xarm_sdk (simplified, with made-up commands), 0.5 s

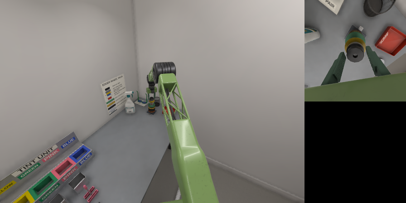R 1076 61 193, 0 0 -100, 23 -97 0, 58. Head -7 33. Camera 28 184 851, 83 -10 -55, -12 -99 0
arm.set_servo_cartesian([1075.6, 61.1, 192.9, 180.0, -0.2, 13.3])
arm.set_gripper_position(474)
head.move(-7.1, 33.4)

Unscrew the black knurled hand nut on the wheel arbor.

arm.set_servo_cartesian([1075.7, 61.1, 192.8, 180.0, -0.2, 13.3])
arm.set_gripper_position(60)
